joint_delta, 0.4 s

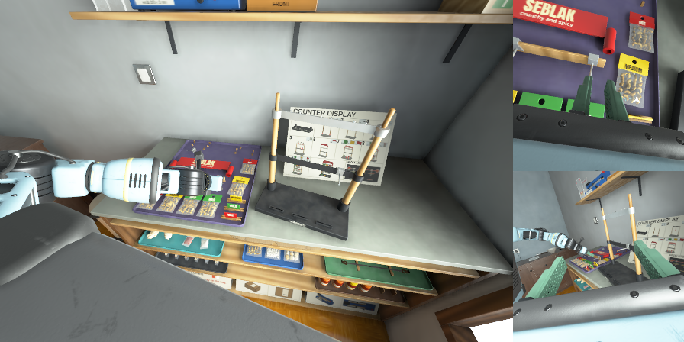R joints -4 46 29 109 146 -69 106, 362 -366 294, 40 90 18, 91 -40 -1, 101. L joints 85 63 -101 112 22 -57 -93, 526 358 77, 71 14 -69, 19 -98 -1, 20. Torso joints 503. Base. Head 21 42. Camera 111 30 584, 69 26 -67, 35 -94 0

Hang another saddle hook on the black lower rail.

L485508499468487531504500 B500500500
